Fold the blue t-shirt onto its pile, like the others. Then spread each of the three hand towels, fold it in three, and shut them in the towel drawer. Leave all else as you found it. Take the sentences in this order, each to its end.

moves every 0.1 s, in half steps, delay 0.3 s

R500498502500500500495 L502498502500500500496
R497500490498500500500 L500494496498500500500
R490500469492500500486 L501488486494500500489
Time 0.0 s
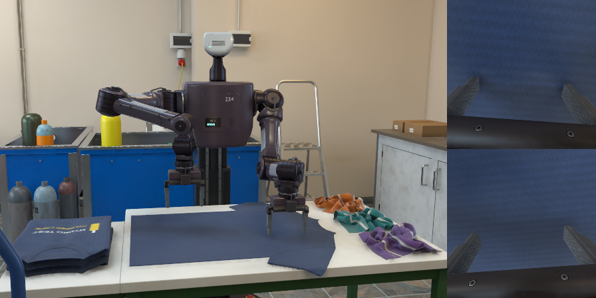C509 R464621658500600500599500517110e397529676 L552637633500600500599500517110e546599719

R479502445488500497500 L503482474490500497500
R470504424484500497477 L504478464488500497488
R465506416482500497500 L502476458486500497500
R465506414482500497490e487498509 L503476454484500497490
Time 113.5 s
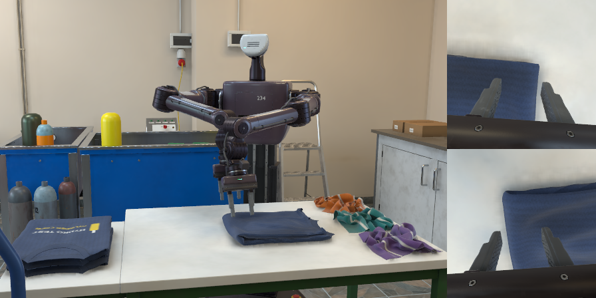C509 R505618673507599487599495516052e442528721 L514618622511594467402505484052e567538685

L501504502e480524510
Le496528506
Le500526504
Le500526504
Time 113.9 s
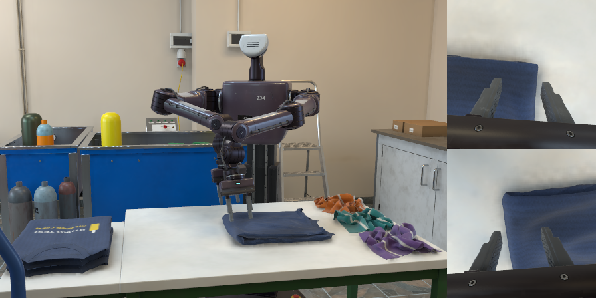C509 R504622672511599488598491516052e440531722 L513622621514594469402509484052e562542687

Le498524505
Le500522504
Le498526507
Le498526507
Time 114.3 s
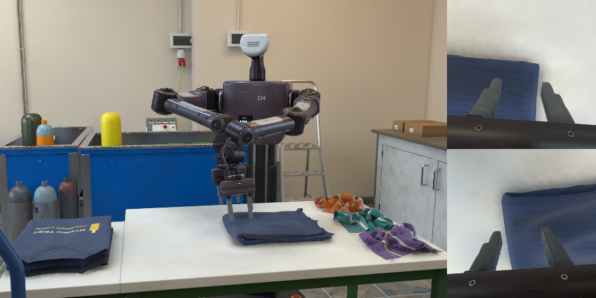C509 R505622672511599488598492516052e440531722 L513622621513594468402509484052e563548687

Le498524507
Le499528509
Le499526509
Le500528511
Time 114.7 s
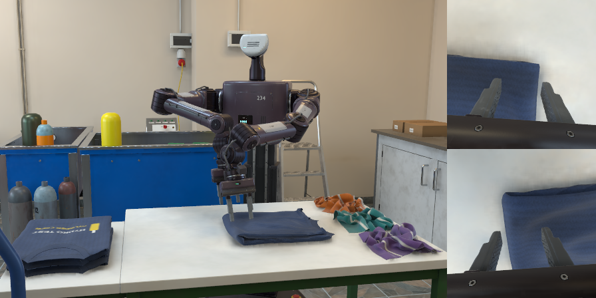C509 R505622672511599488598492516052e440531722 L513622621514594469402509484052e564554688

R501498502500500500497 L501498504500500500497e500530511
R500514500500500496500 L500514504500500496500e489518511
R497538497502500489500 L494536502505500490500e469494510
R495546498502500489497 L492540501505500490500e461480509
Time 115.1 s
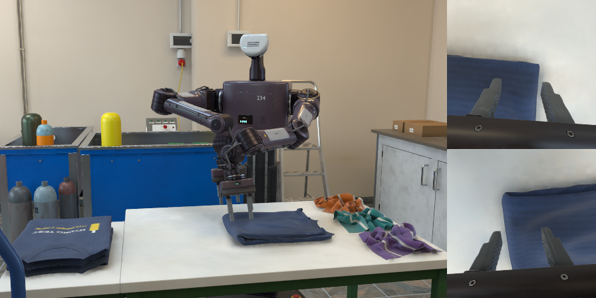C509 R505622672511599488598491516052e440531722 L513622621514594469402509484052e565561690

R493534498501500491500 L496528500503500492500e467482509
R498518501 L501516502500500496500e481490505
R503510501499500498500 L504510505
R503512503 L506510504
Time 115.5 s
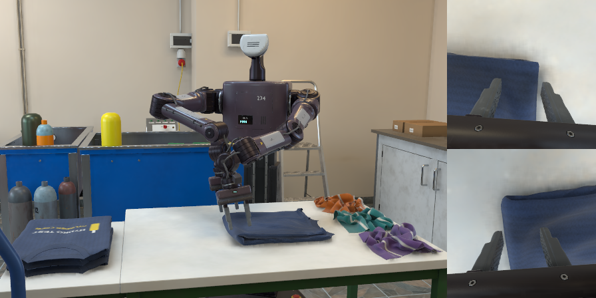C509 R504630671518598489597484516048e438536723 L512630621521594472403517484052e559559692

R501516502 L503514503
R501520502 L501518504
R501520502 L501518504
R503518501 L502518506
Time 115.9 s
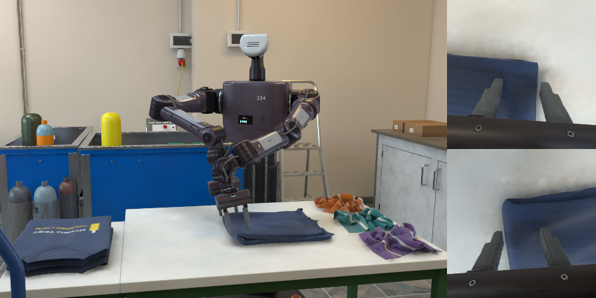C509 R504633671519598489597483516048e438538723 L512633621521594472403517484049e558559693

R503518501 L504518505
R501514502 L504514505
R501510502 L504508505
L502504506
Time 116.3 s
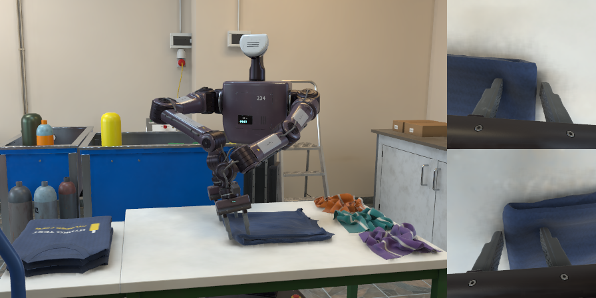C509 R504638671519598489597483516048e439541723 L512638621521594472403517484049e557560694

hold
hold
R503502503500500500494 L504502505502500499494
R503502503499500498490 L504502505502500499490
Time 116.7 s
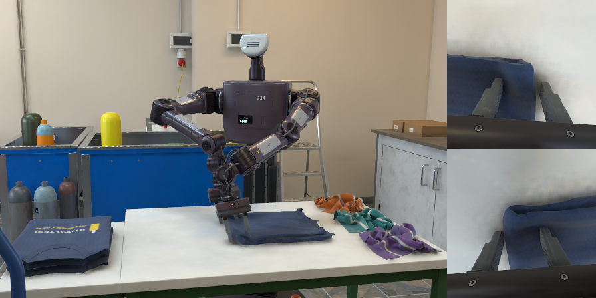C509 R504639671519598489597483516049e439542723 L512638621521593472403517484049e557561694

R505502502501500497500 L507502506501500497500
R508502503502500495485 L509502507501500497485
R510502505 L511502506500500496500
R508502503500500496490 L512500504502500495492e493500505
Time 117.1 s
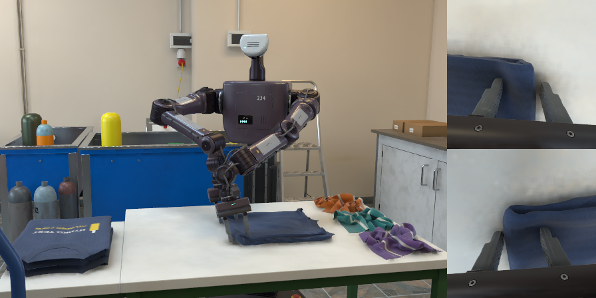C509 R504639671519597489597483516049e439542723 L512638621522593472403518484049e556560694

R508502503502500493500 L513500506502500493500e493502505
R505502502502500493495 L511502506502500493495e491502506
R508500503502500493500 L509500505502500493500e490500506
R508500503501500491494 L509500507502500493495e489496504
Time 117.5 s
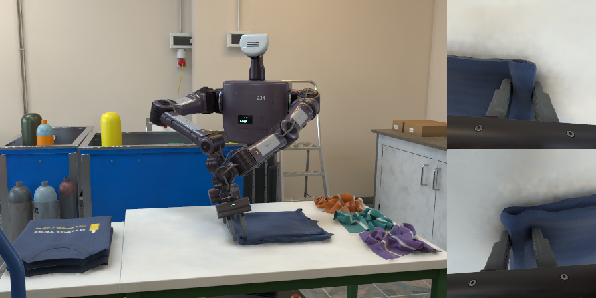C509 R505639672524597490596478516028e438543724 L513638621526593473404522484028e556560695

R508502503501500491500 L511500506502500493500e489496504
R508502503502500493494 L510500505500500494493e493502505
R508500503 L510500505e501508504
R506500504500500500494 L513502506500498500495e507512502
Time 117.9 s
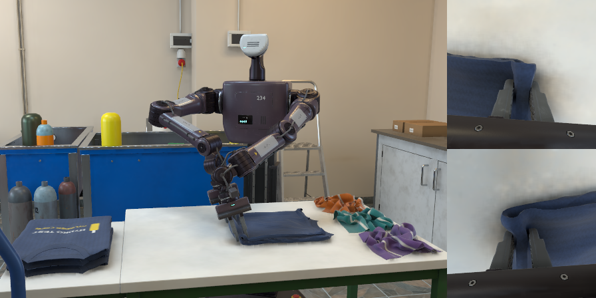C509 R507639672530595490595472516020e436544725 L514638621531591474405528485020e554560695

R506500504 L513502506e506508500
R503502503 Le502504499
L508502503
hold
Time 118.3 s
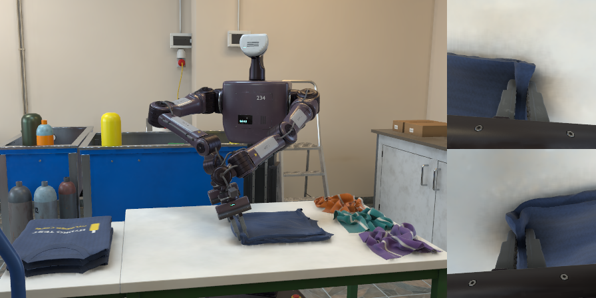C509 R508638672531595490594470516011e436544726 L515638621532591474406529484012e555562695

R501504504501500502496
R503504503501500502504 L508502503500500500494
R501504502
hold
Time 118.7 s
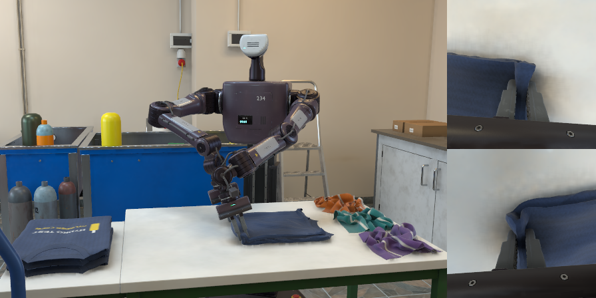C509 R508638672531595491594471516008e436544726 L515638621532591474406529484012e556562695

L506502504
R501504502500500500490 L506504504500500500495
L506504504500500500495
hold
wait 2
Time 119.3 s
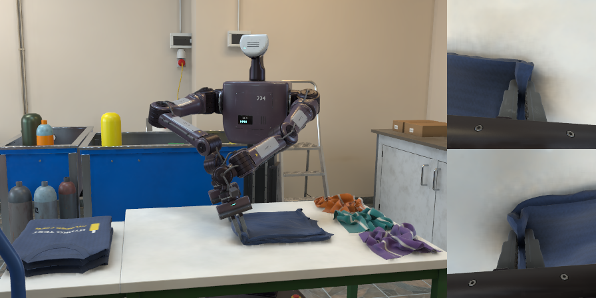C509 R508638672531595490594471516009e436544726 L516638622533591473406529484008e556562695

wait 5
Le503508503
Le511524506
Le517536511
Le514538514
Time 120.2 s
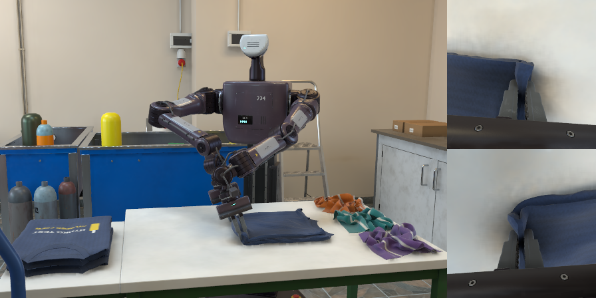C509 R508638672531595490594470516007e436544726 L516638622533591473406529484008e556563695

Le510532513
Le505526513
Le500520511
Le500516511
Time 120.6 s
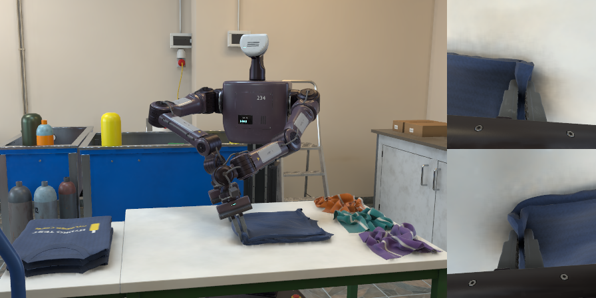C509 R508638672531595490594470516007e436544725 L516638622533591474406529484008e560571698

L505504502e494512511
R503498503500500504500 L507498502501500502500e499512509
R509486505498500507500 L512486504500500506500
R517470506494500513500e518478485 L519470505499500513500
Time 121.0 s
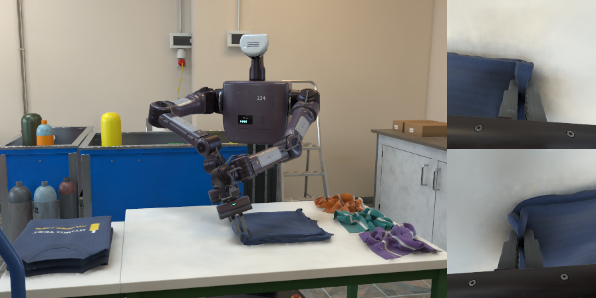C509 R508638672531595490594470516007e436544726 L516638622532591474406529484008e561576701

R524452508492500518500e524466480 L524454508499500520500
R527442509491500521500e530462478 L527444509500498522500
R524440508489502521500e537460475 L527440509500498522500
R520438507489500521500e540456476 L524440508500498522500e509514507
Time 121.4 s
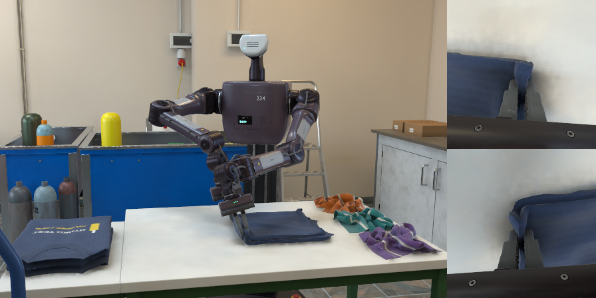C509 R510634672524596488596478516007e439539723 L518634622526593474404522485008e568583704

R516440507490498519500e538458481 L524442508499496520500e508522516
R515438505491496516500 L526434507497494520500
R512438508491494516500 L526436511498494518500
R512438508491492516500e531452492 L523438510498494516500
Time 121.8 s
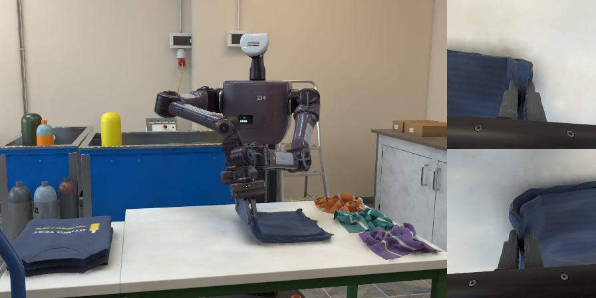C509 R515621674509598480598494517007e446530718 L523621623511596473402507483008e572589708

R514440508491492514500e542428497 L521438509498492516500
R511440506491492514500e545414504 L521440509498492516500
R507438508491492516500e545414510 L519438510498492516500
R506438509491492516500e543418517 L520438512498492516500
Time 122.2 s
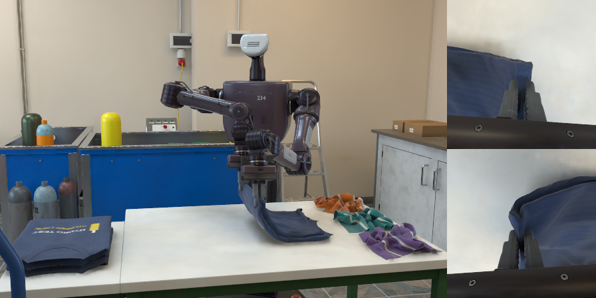C509 R518607675499596474597507522007e454518717 L529607625498596472403492479008e572592711

R505438507491492514500e542420524 L520438512498494516500
R503446507492494514500e533438524 L515444511499494513500
R500460506495496509500e522460517 L511460506499494509500
R500478504498496505500e511478511 L506478504
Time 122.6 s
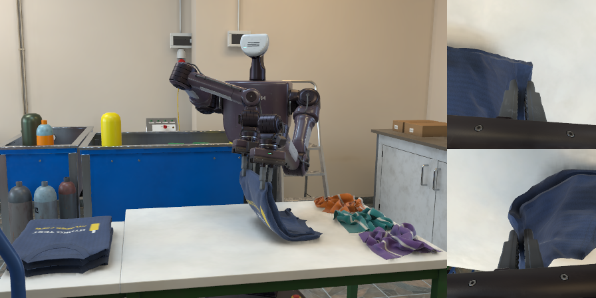C509 R520594676490594467594520527007e463499721 L533594627488595470406480474008e569592713

R498492501499498503500e506492504
R499498503 L499498503498500501500
hold
hold
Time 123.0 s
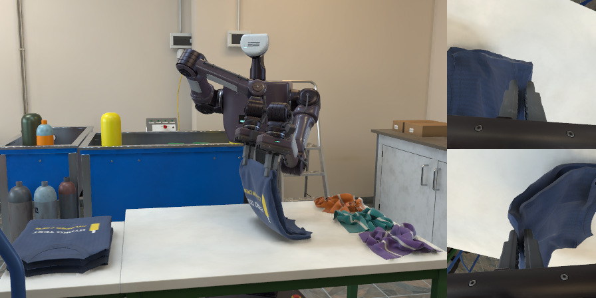C509 R520587676486592463592526529007e467493723 L536587628484594470408475471008e568591712

hold
hold
L496498501
L496496500
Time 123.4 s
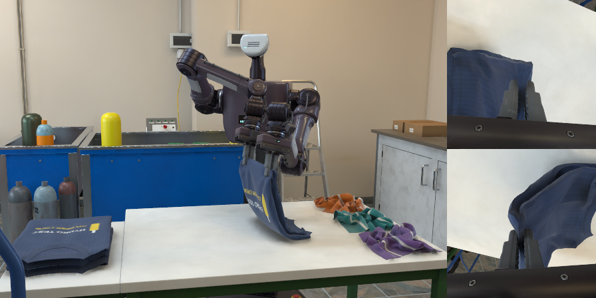C509 R520587676486592463592526529007e467493724 L535587628484594469408474471008e568591713

L498496501
hold
hold
hold
hold
